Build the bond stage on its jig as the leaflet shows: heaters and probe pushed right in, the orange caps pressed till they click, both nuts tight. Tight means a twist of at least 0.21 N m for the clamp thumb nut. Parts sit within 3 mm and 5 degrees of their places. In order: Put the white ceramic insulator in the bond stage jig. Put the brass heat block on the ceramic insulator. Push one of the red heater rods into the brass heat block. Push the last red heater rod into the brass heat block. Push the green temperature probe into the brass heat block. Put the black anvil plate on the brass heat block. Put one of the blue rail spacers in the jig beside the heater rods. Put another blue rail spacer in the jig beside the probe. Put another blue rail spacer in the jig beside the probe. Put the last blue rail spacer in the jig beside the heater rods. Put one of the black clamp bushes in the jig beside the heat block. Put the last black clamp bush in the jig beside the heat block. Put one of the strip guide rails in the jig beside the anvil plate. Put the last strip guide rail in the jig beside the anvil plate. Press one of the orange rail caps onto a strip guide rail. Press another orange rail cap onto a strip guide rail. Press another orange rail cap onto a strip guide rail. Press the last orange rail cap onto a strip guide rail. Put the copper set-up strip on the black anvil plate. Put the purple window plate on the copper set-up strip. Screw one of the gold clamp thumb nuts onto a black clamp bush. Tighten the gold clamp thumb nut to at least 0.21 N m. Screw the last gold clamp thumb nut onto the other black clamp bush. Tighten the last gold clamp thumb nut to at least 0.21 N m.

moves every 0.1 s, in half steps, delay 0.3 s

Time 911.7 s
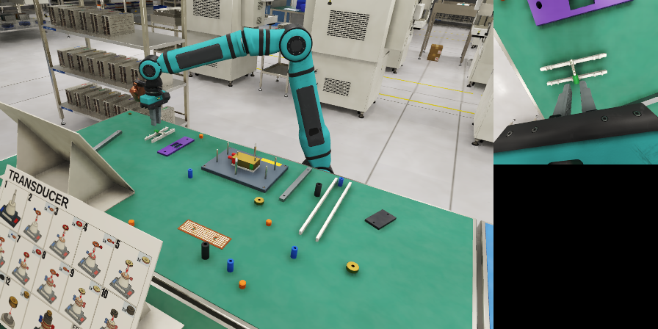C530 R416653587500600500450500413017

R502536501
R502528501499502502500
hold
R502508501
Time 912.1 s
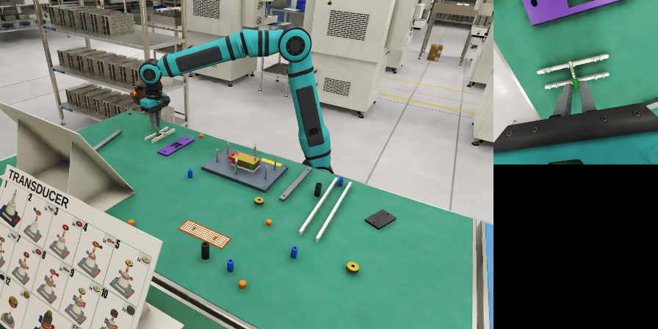C530 R416658587500600500449500414017

hold
hold
hold
hold
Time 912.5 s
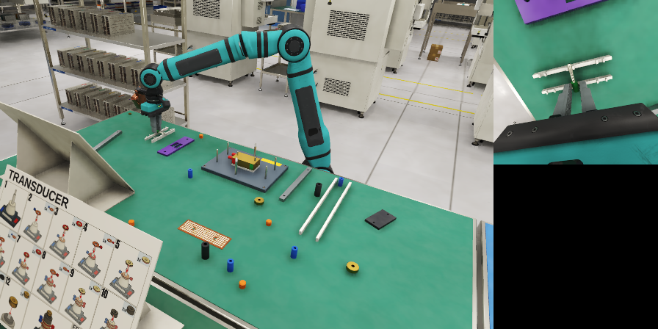C530 R416661587500600500448500414017

R504498502500500500483
hold
hold
R502498501
R502488501
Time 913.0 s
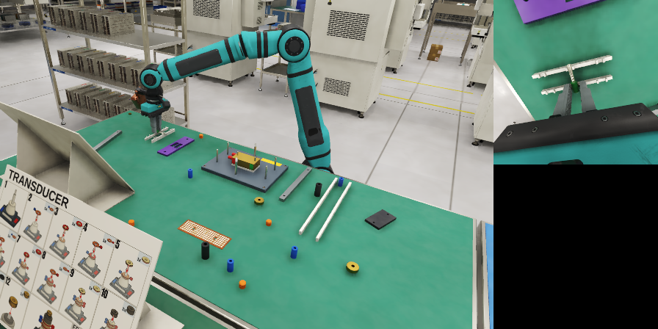C530 R416661587500600500448500414011

R502470501
R508438497500492500500
R521402490500476500500
R546386476500458500500
R579390454500442500500
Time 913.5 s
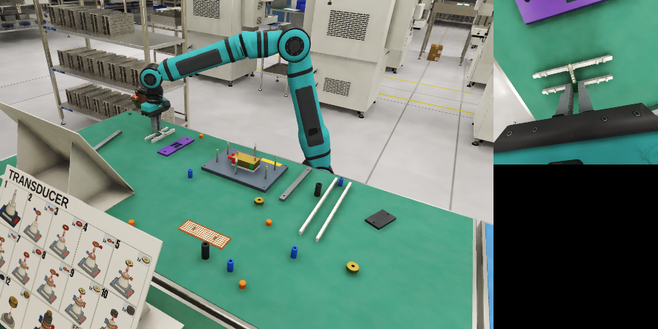C530 R416659587500600500449500414011

R613416434500428500500
R638446419500414500500
R654472411500404500500
R661488406499394497500
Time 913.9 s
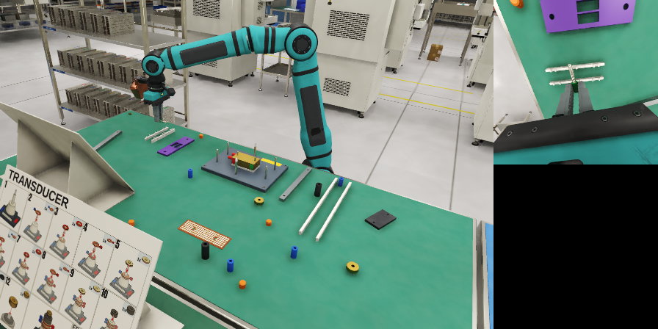C530 R423644582500600500468500405011

R662494404499388497500
R661498406499384497500
R658498407498382499500
R657498408498380499500
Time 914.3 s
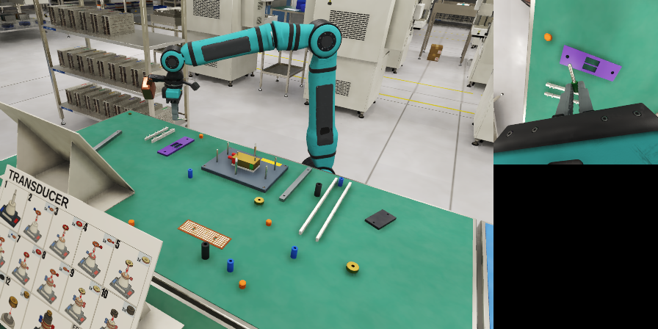C530 R445639569500600501517501401011

R654498409498380499500
R654500411499380497500
R652500410499380497500
R654500411499380497500
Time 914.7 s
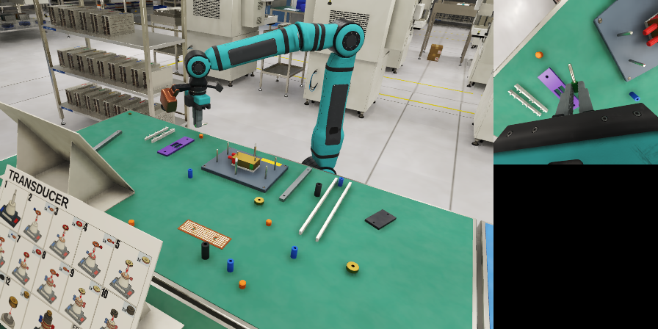C530 R468639554499600501571501430011

R655498407499380497500
R661498406498380499500
R662498404499382497500
R664498403499386497500
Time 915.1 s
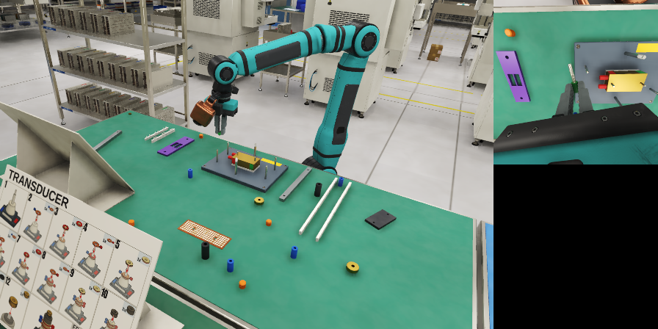C530 R491639541499600501599501485011

R659498405499396497500
R652500406499406497500
R621502417497422496500
R577508435497440496500
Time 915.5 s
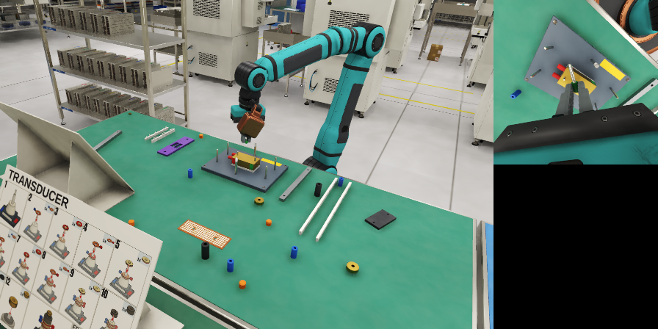C530 R515639526499600501590500544011

R532530458497454496500
R503564477499460497500
R490584488500468500500
R490582497500478500500
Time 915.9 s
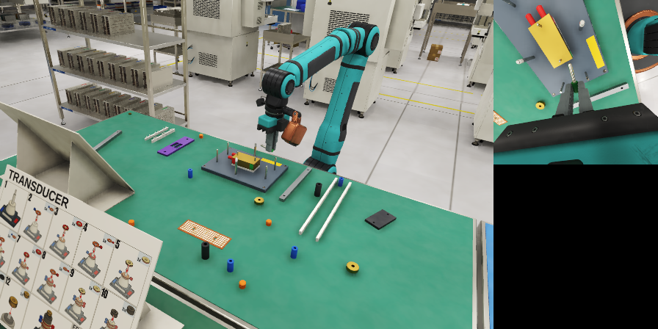C530 R532640514499600500565500576011

R494562499
R497536501
R499520502
hold
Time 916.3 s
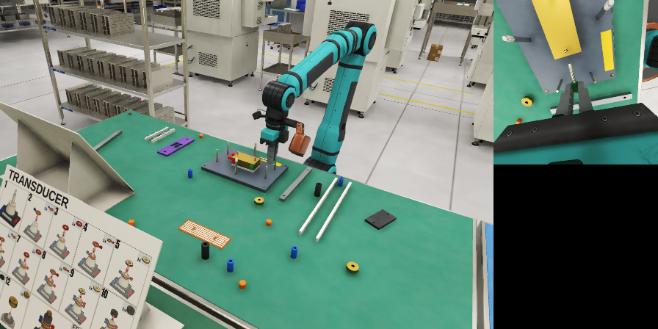C530 R531651512500600500552500586011

hold
hold
hold
R502498501
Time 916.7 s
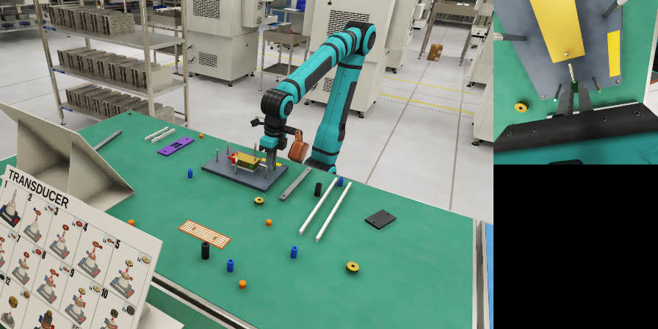C530 R531655512500600500551500586011

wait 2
R501498503
R497498505499498502500
R496498509
R491498509
R488498510
R487498509502500501500
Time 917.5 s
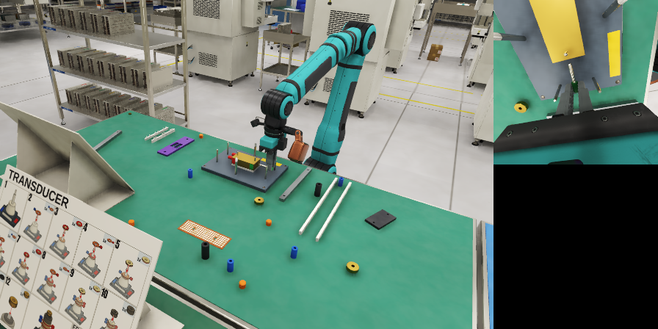C530 R531655512500600500550500586011

R487498509
R487498509
R501498503500500500500
hold
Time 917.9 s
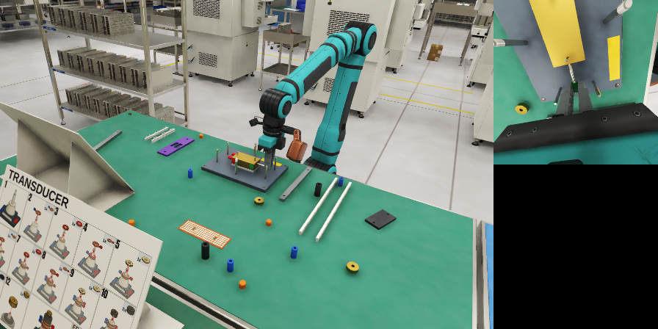C530 R529655513500600500550500587011

hold
hold
hold
hold
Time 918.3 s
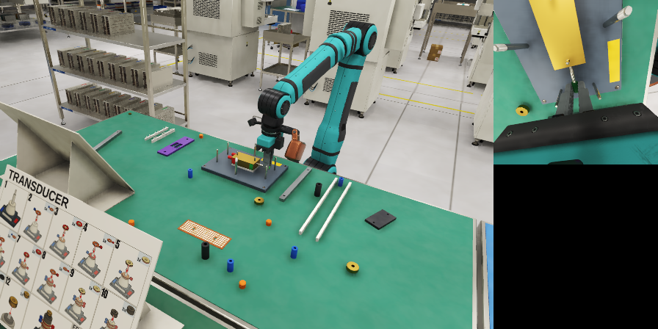C530 R529655513500600500550500587011

hold
R500502500
R498504499
R496500498
R496494498
R499494502
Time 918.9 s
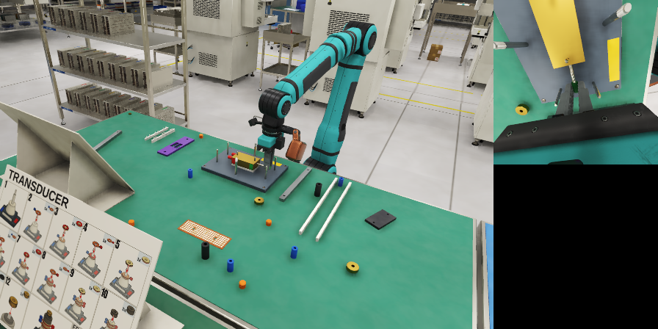C530 R529655513500600500550500587011

R502498505
R501500503
R498500499
R498496499
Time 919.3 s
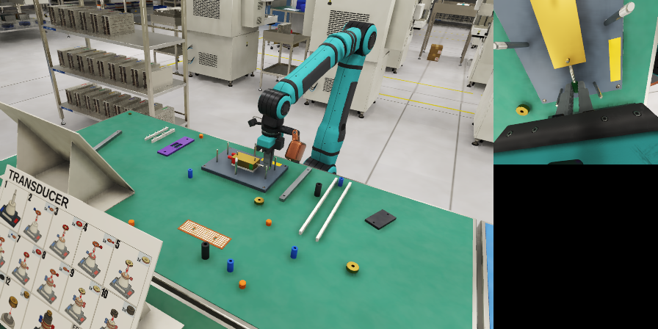C530 R529655513500600500550500587011

R501494503
R500496504
R497498505
R493500505
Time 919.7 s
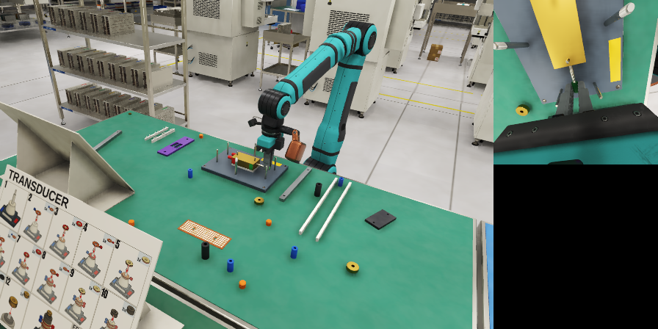C530 R529655513500600500550500586011

R490500506
R487498507
R487498509
R487498509
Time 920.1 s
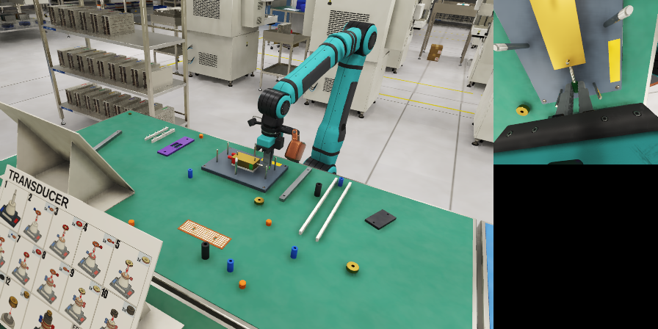C530 R528655513500600500550500587011

R487498509
R487498509
R486498511
R486498511
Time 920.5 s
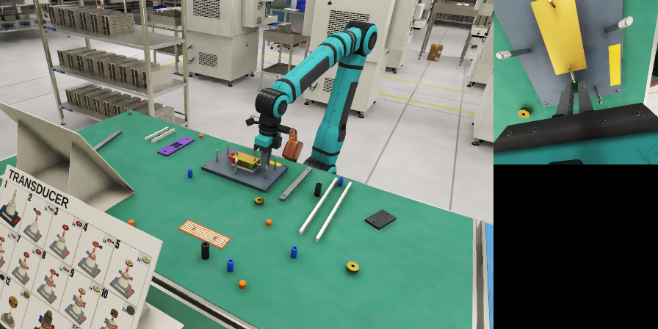C530 R526655515500600500550500587011

R486498511
R487498509
R487498509
R487498507
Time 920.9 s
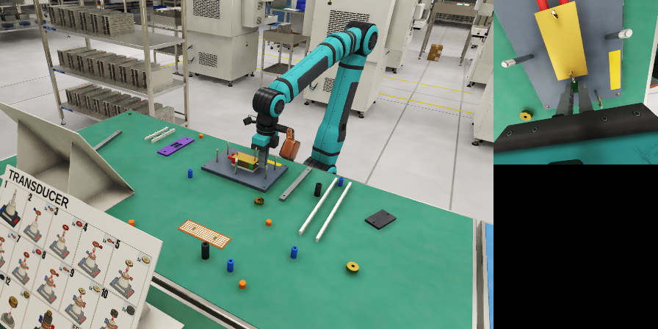C530 R524655516500600500550500587011

hold
R496498504
hold
hold
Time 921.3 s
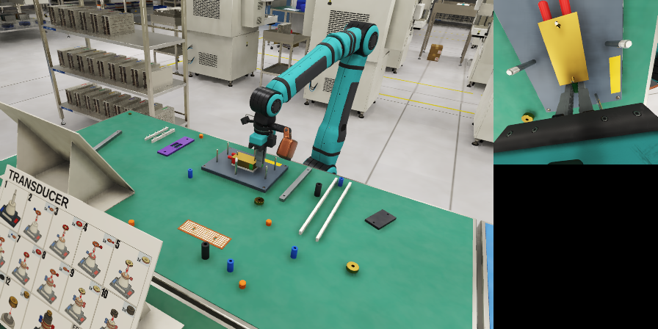C530 R522655517500600500550500587011

R499498502499500502540
R499498502499500502540
R499498502499500502540
R501498503502500501523
hold
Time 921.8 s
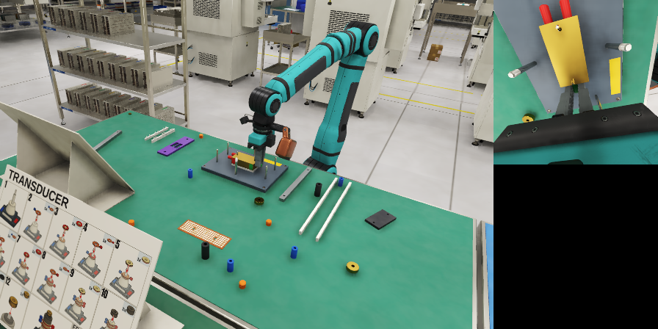C530 R522655517500600500550500587028

hold
R502490501
R502474501
R512454495
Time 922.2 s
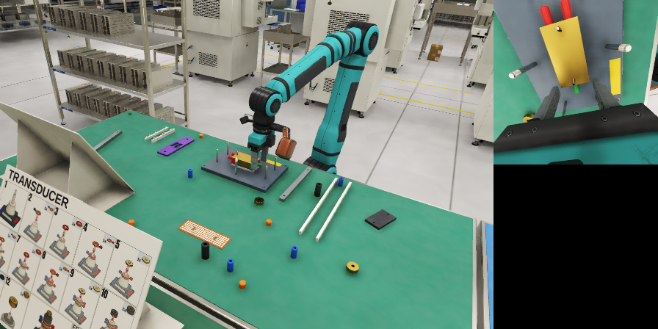C530 R521655517499600501550500586063

R534436481
R564430460
R599434440
R626448422498500499500
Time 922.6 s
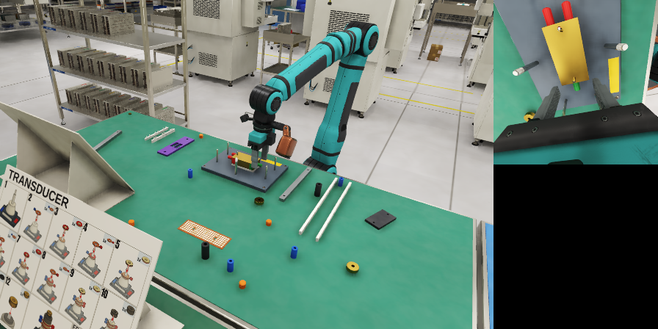C530 R522651517499600501550500587063

R644464413
R653476408
R655488407
R656494406499494497500
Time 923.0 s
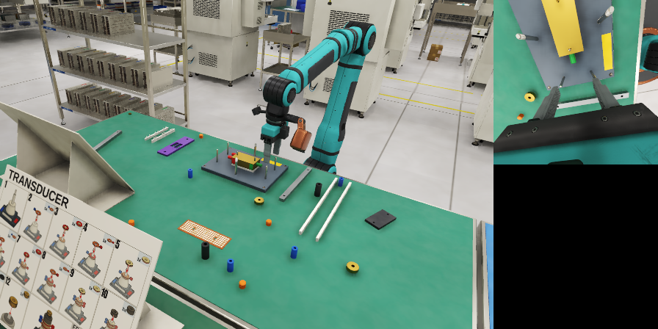C530 R536642508499600501550500586063

R657496404499484497500
R657498404499466497500
R656500406499438497500
R650502409499414497500
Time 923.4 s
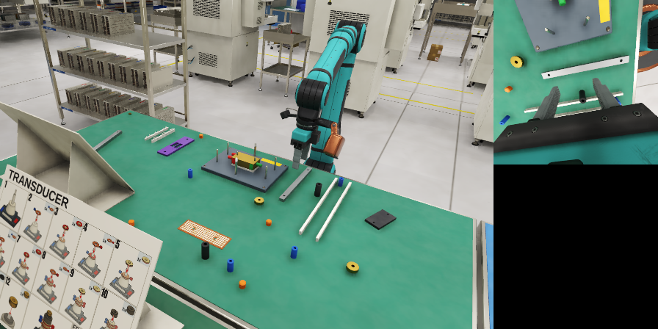C530 R559640494498600501549500587063

R644504413499398497500
R640510416499390497500
R639518417500386496500
R634530419500392496500
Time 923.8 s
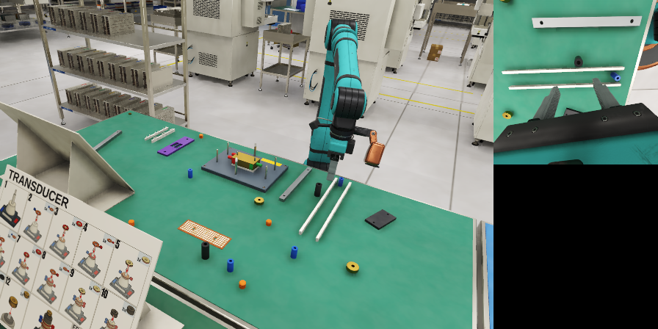C530 R581640479498600501520500598063

R625544424500404496500
R603554437499426497500
R572554458501452498500
R543546477
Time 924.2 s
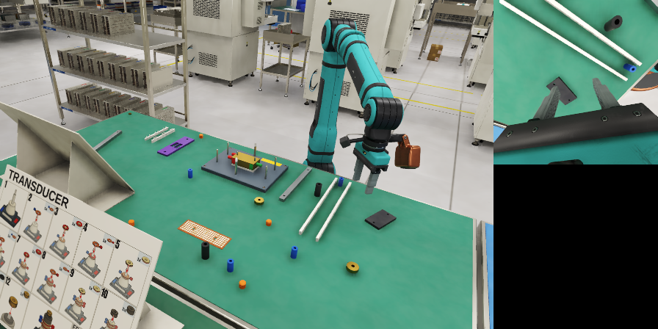C530 R602643467499600500464500593063

R521530490
R508518497
R503508499498498499500
hold
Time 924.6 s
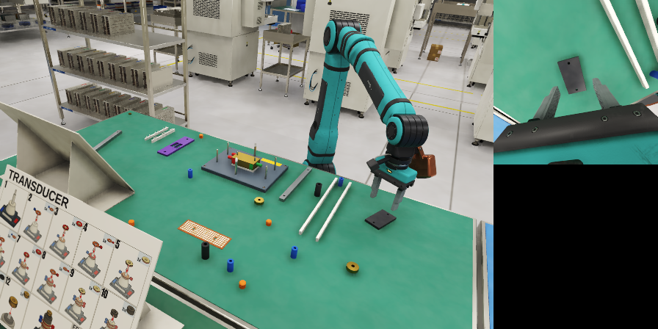C530 R613651460499600500441499581063

hold
R499498502
hold
hold
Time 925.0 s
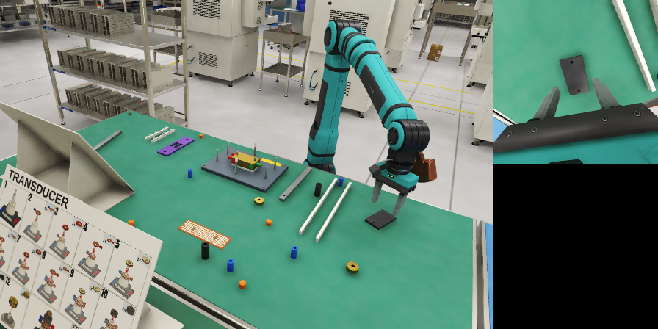C530 R613653459500600500440500580063

hold
hold
hold
R497498501
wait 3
R499514502
R497530501
R497548501
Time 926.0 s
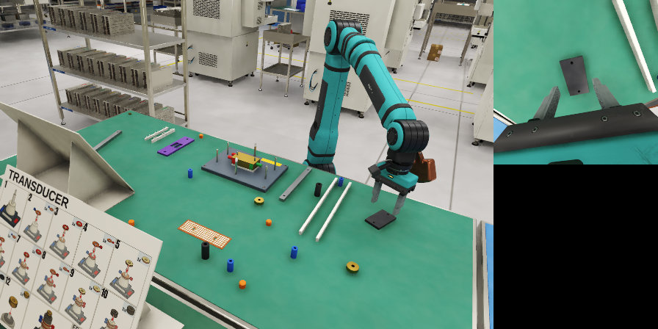C530 R613653459500600500440500580063

R497554501
R499550502
R499540502
R500526500
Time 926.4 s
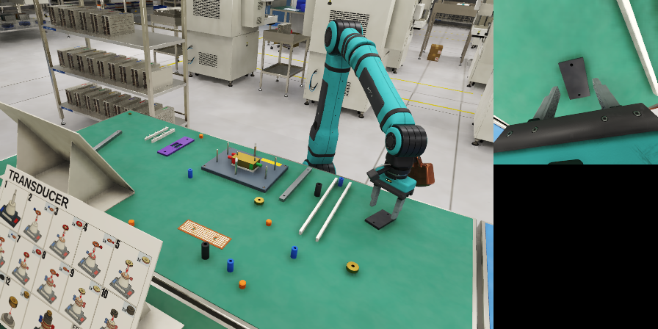C530 R613658459500600500440500580063

hold
R499504502
hold
hold
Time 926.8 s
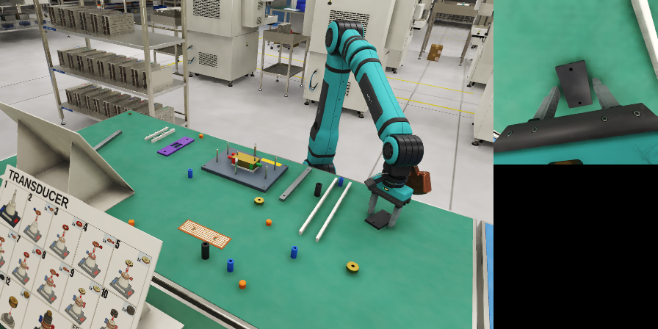C530 R613664459500600500440500580063

R499498502500500500460
R499498502500500500460
R499498502500500500460
R499498502500500500490
R499494502500500500490
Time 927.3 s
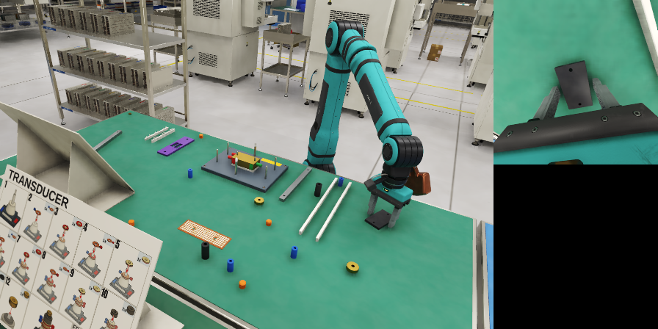C530 R613664459500600500440500580053

R499478502500502500490
R496456504500504500500
R479422516500510500500
R453400532500518500500
R415394554500528500500
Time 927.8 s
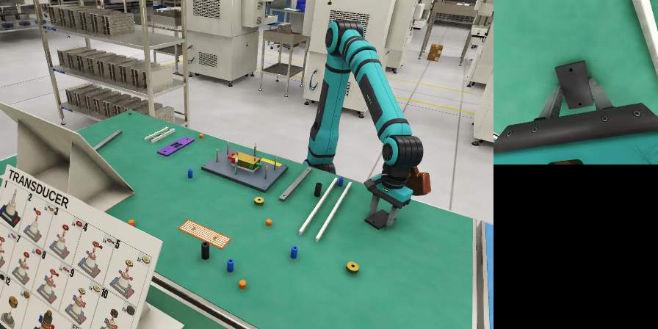C530 R613663459500600500441500581050

R385404575500538500500
R362428590500546500500
R349450597500552500500
R342470602500556500500
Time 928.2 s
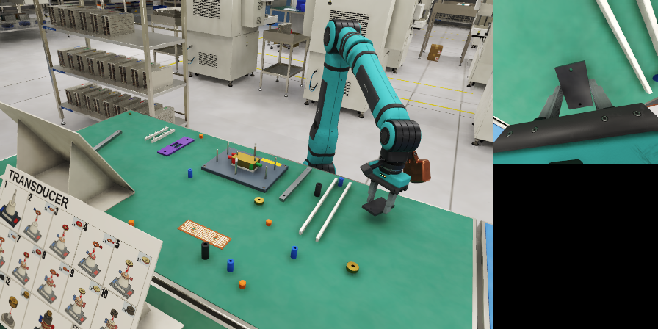C530 R605650464500600500449500586050

R339484603501558503500
R338492605501560503500
R338496605501562503500
R338498605501562503500
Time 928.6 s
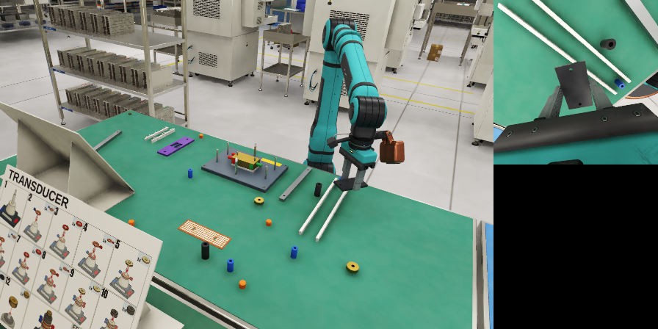C530 R583642478501600500473501596050

R337498607501562503500
R338498605501560503500
R337498607501558503500
R337502607501554503500
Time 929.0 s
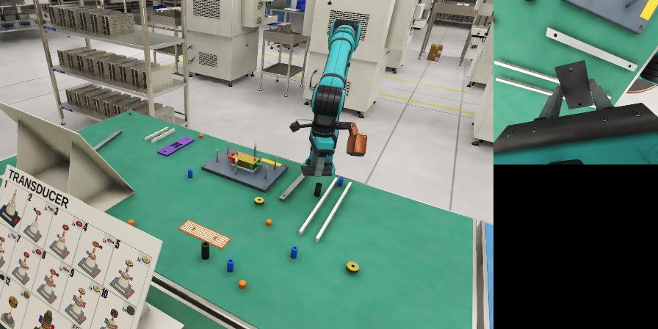C530 R559642493501600500504500600050

R340504606502548501500
R346510602502542501500
R358512593502534501500
R387516575503522504500
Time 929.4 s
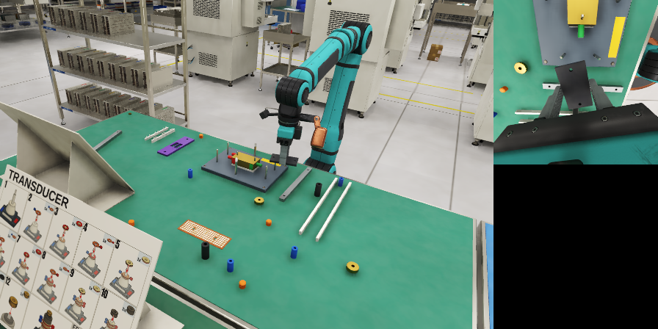C530 R535642508501600499533501594050

R417518555
R452516534
R475512519
hold
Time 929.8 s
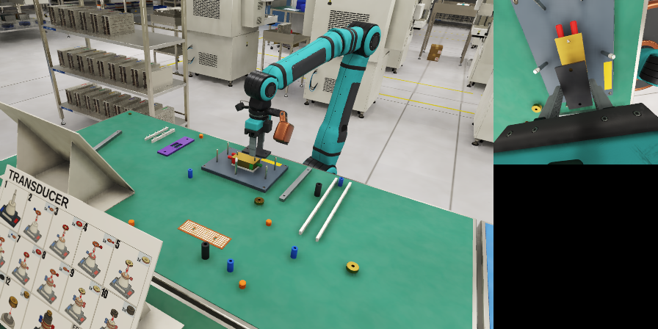C530 R514644521501600499549500587050

R496502503500500500500
hold
hold
hold
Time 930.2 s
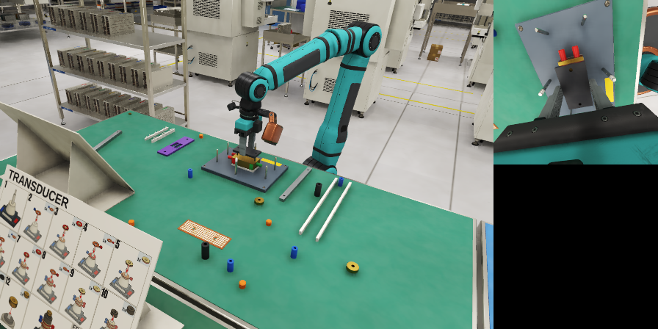C530 R510646524500600500550500587050

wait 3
R504496502
hold
hold
R502498501
R501500503
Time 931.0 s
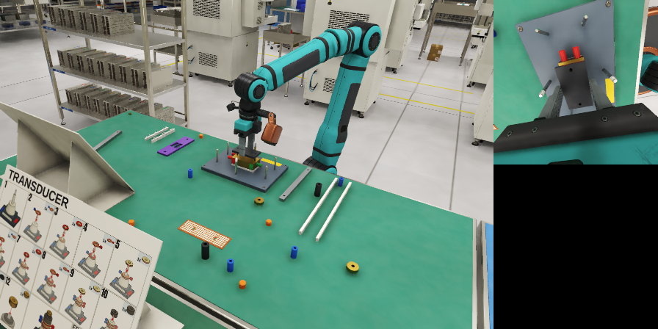C530 R510646524500600500550500587050

R501504503
R501508503
R502510501
R502512501
